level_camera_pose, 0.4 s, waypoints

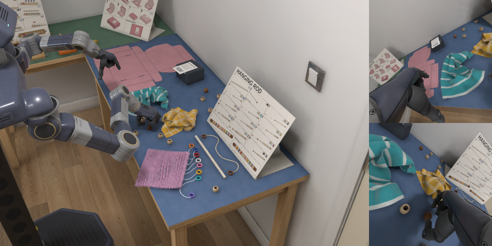R -191 1149 1405, 0 100 0, 96 0 29, 19, tips 17 23 107, 17 71 108, 6 43 74, -10 40 66, -21 39 60. L -378 977 1595, 0 100 0, -66 0 -76, 72, tips 15 12 123, 16 -106 124, 6 -44 74, -10 -40 66, -21 -39 60. Base. Camera 1953, -1 63 78, 100 2 0
R452787601500600500596500529019t500500500i500500500m500500500r500500500l500500500 L406744649500600500434500424072t500500500i500500500m500500500r500500500l500500500 B500500500

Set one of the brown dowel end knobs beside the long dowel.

R453795600501600500596499528020i499499500l500500499
